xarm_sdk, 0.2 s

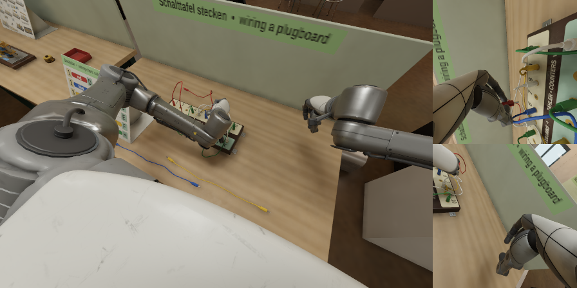R 597 -101 1028, 9 -17 -98, 86 51 0, 12, tips 16 31 122, 18 71 123, 7 47 80, -11 43 71. L 587 293 919, 28 77 -58, -94 35 0, 1, tips 18 -39 122, 19 -62 124, 7 -49 67, -11 -47 60. Base. Head 27 59. Camera 117 31 1499, 46 23 -86, 45 -89 0
right.set_servo_cartesian([596.6, -101.4, 1027.7, -179.7, 10.9, 120.5])
right.set_gripper_position(98)
right.move_thumb(16.4, 30.6, 121.9)
right.move_index(17.9, 70.9, 123.4)
right.move_middle(7.0, 46.6, 79.6)
right.move_ring(-10.6, 43.2, 71.1)
left.set_servo_cartesian([587.1, 292.5, 918.9, 180.0, 54.7, -110.3])
left.set_gripper_position(5)
left.move_thumb(17.8, -38.7, 121.8)
left.move_index(19.3, -61.9, 123.7)
left.move_middle(7.0, -49.2, 67.2)
left.move_ring(-10.8, -47.1, 60.1)
base.move(0.0, 0.0, 0.0)
head.move(26.8, 59.0)

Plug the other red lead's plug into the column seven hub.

right.set_servo_cartesian([596.4, -101.2, 1027.8, -179.7, 11.0, 120.5])
right.set_gripper_position(95)
right.move_thumb(16.4, 31.0, 121.8)
right.move_index(17.8, 70.6, 123.3)
right.move_middle(6.3, 47.0, 79.4)
right.move_ring(-10.6, 43.2, 70.6)
left.set_servo_cartesian([587.2, 292.6, 919.0, 180.0, 54.7, -110.3])
left.set_gripper_position(3)
left.move_thumb(17.8, -44.3, 119.8)
left.move_index(20.0, -56.5, 120.6)
left.move_middle(7.0, -49.2, 67.1)
left.move_ring(-10.8, -47.2, 60.1)
head.move(26.7, 59.0)
